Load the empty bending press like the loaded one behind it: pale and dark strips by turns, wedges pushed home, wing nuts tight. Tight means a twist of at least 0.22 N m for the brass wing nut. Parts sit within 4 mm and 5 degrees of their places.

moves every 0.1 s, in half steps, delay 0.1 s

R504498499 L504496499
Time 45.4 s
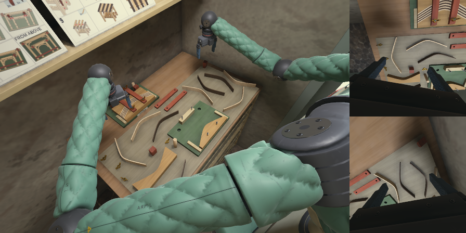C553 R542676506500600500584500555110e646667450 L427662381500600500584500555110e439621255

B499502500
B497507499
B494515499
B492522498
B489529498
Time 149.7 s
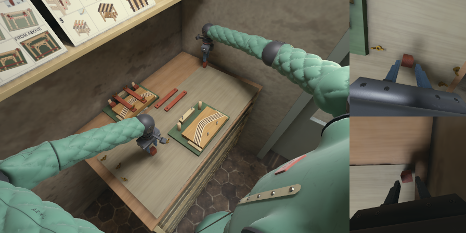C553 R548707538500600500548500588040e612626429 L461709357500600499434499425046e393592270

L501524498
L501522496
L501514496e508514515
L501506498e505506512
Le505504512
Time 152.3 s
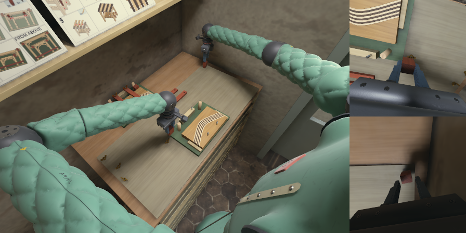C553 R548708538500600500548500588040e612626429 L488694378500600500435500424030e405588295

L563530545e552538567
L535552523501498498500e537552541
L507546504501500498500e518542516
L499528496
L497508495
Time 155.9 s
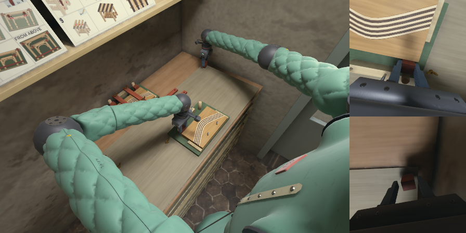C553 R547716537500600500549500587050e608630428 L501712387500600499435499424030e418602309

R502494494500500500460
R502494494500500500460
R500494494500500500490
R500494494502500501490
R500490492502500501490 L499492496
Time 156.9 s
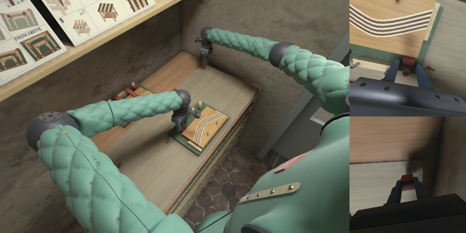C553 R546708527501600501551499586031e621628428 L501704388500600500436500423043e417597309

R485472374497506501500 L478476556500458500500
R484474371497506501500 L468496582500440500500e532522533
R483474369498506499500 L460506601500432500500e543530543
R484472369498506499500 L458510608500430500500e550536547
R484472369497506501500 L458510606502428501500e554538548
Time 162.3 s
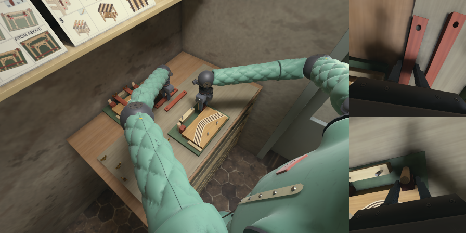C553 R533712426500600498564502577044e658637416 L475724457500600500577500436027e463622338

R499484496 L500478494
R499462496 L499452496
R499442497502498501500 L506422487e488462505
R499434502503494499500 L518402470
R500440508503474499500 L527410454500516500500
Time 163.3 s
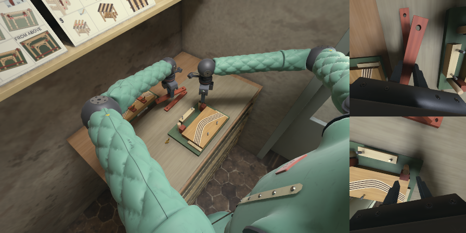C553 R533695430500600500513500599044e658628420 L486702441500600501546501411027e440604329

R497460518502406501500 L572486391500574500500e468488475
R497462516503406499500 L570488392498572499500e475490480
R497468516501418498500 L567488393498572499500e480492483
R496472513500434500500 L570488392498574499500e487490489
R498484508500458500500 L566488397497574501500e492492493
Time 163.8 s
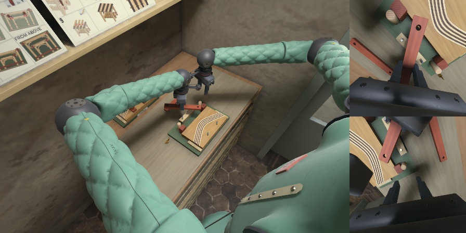C553 R532686435500600500437500577044e657620423 L504699414500600501483501401027e428597321

R499490502500482500500 L560488408497570501500e498492499
R501496498 L548502427498554499500e503500503
L533522448499530497500
L517528472499510497500
L506520487
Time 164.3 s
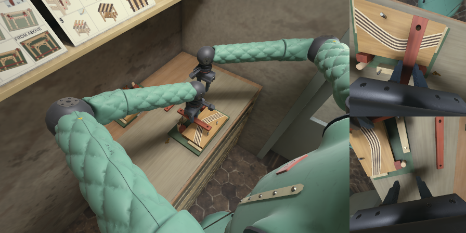C553 R532684437500600500423500564044e657619423 L517699393500600500436500423027e426595319

L499508496
L499500497
hold
hold
hold
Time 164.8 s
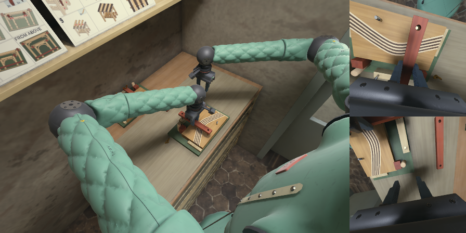C553 R531684437500600500423500564044e657619423 L518702391500600500435500424027e426597319

hold
hold
L501506496499500502500
L501514496
L501516496
L501516496500498500500
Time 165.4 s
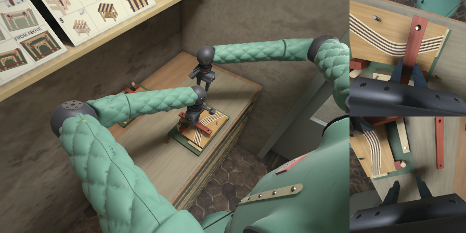C553 R531684437500600500423500564044e657619423 L518704391500600499435499424027e427598320

L501520496
L501524496
L501522498
L501518498
L501510498
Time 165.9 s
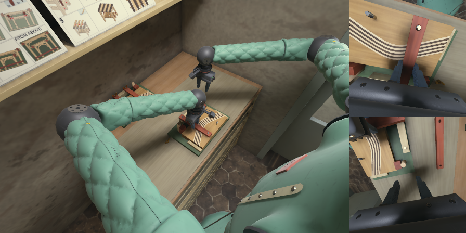C553 R531684437500600500423500564044e657619423 L518710391500600499436499423027e428602320

L499504496
hold
hold
L501504496500500500513
hold
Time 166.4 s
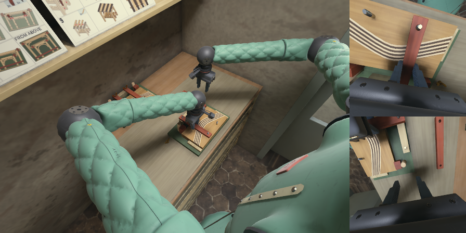C553 R532684437500600500423500564044e657619423 L518711391500600499436499423027e428603320

hold
hold
R487504500 L499488497
R466518508 L499474496e506490508
R438534516 L495454494e497474503
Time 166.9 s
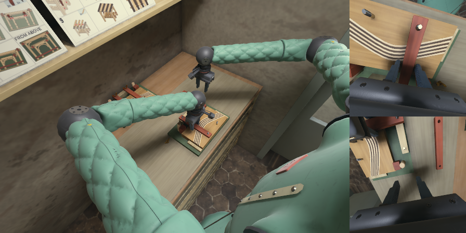C553 R530685437500600500423500564044e656620423 L518711391500600499436499423040e428603320

R416548526 L487436494
R401556529 L459440485502490501500
R400558531 L421464471502470501500
R401556529 L393488460500456500500e438496430
R402556530 L380502454500452500500e437500421
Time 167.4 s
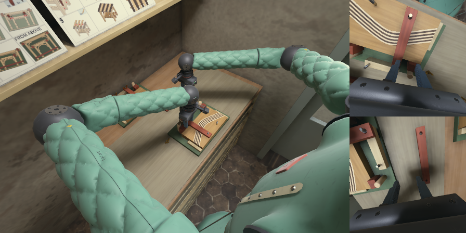C553 R507700446500600499423501564044e633630426 L506700388499600500447500415040e420595313

R419554523502502501500 L378506453500454500500e438504416
R452554514 L376508453500454500500e440508410
R481540507 L380508456500454500500e449508415
R497522501 L380508456500454500500e454508414
R500506500 L378508455500454500500e458508413
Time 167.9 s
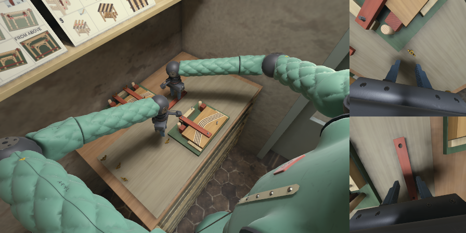C553 R492714451501600500424501565044e615638424 L473702377500600500488500401040e402594289

L372510454500452500500e462510413
L370510453500452500500e468508416
L374510454500454500500e473506425
L374508454499454502500
L378506455499454502500
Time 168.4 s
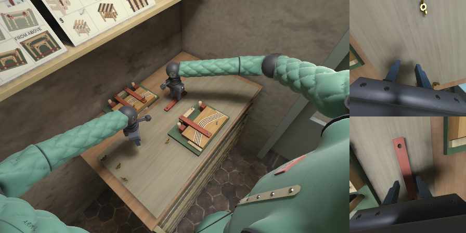C553 R492715451500600500424500564044e615639424 L439705365500600500531500405040e391594264

L376508455500454500500e485510434
L374510454502454501500e489510442
L378508455502454501500e492510451
L376508455500452500500e494510458
L400516464500462500500
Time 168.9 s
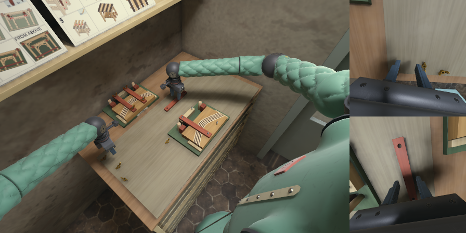C553 R492714451500600500424500564044e615638424 L406708355500600500568500426040e386594244

L433528475499474502500
L470530489499488502500
L492520498
L502508501
hold
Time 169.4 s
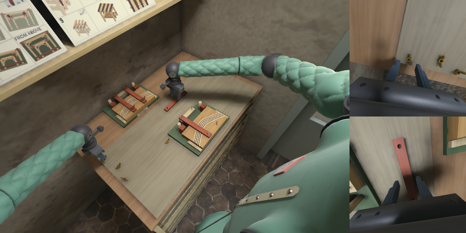C553 R491714451500600500424500564044e615639424 L393715350500600500579500439040e386597239

hold
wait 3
R503498499
hold
R504498501 L504496501
hold
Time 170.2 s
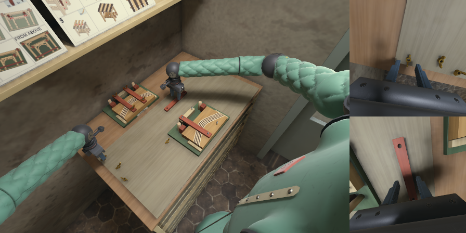C553 R492715451500600500424500564044e615639424 L393715350500600500579500439040e386598239

hold
hold
R501506498500498500500
R501516498
R501524498
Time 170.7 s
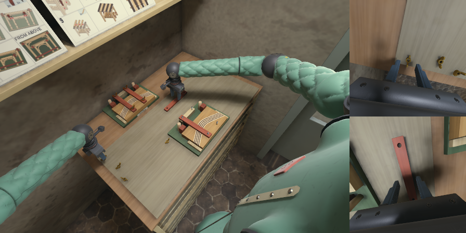C553 R492716451500600500423500564044e615639424 L393715351500600500579500439040e386598239

R503524499
R503524497
R503522499
R501516498
R501506498
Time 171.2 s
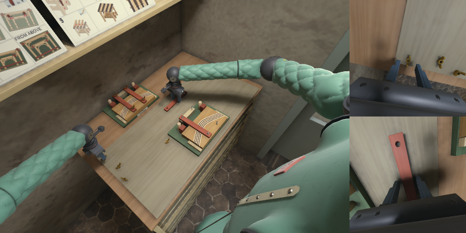C553 R492723451500600500423500564044e614642423 L393715351500600500579500439040e386598239

R503500499
Re481498500
hold
hold
R501498498500500500460
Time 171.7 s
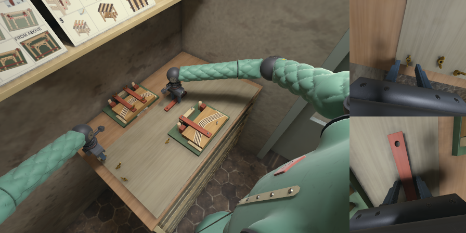C553 R492723451500600500423500564044e613641423 L393715351500600500579500439040e386598239

R501498498500500500460
R503496499500500500460
R503496499500500500490
R503492499499500502490
R501468498499500502490
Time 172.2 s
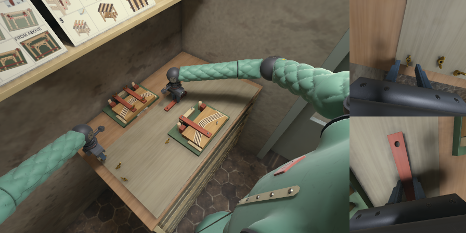C553 R492723451500600500423500564027e613641423 L393715351500600500579500439040e386598239

R503438497
R513410485
R525400472500504500500
R535420467500526500500
R539454462500552500500
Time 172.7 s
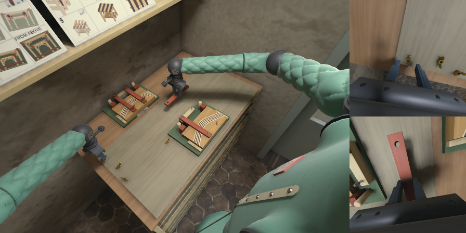C553 R495705447499600500425499566027e619636425 L393715351500600500579500439040e386598239

R547478452498566499500e533508494
R556486442498570499500
R562488436498572499500 L501498498
R568488431498574499500
R568488431500572500500
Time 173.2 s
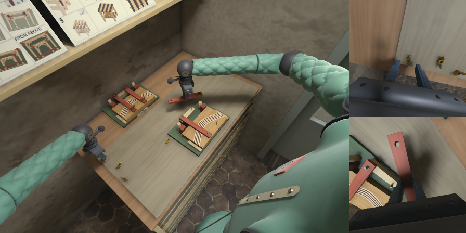C553 R509700433499600500477500597027e634636423 L393715351500600500579500439040e386598239

R568490431500570500500
R568490431498572499500
R565490432498572499500e550506482
R558492441498570499500e543504484
R552496449498564499500e535506484
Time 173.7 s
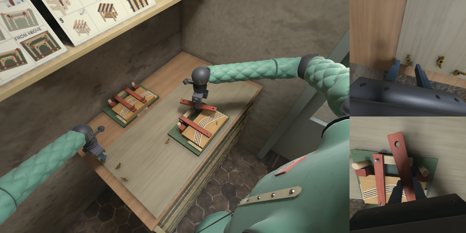C553 R526697415499600500541500591027e651637418 L394715351500600500579500439040e386598239

R538512460498544499500e524512484
R523526474500518500500e509514490
R511526485500506500500
R504512495 L501498498
R501502498
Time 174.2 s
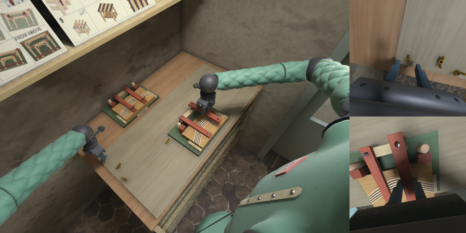C553 R533702408500600500564500577027e659639414 L394715351500600500579500439040e386598239

hold
hold
hold
hold
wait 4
R501502498501500498500 L503506497500502500492
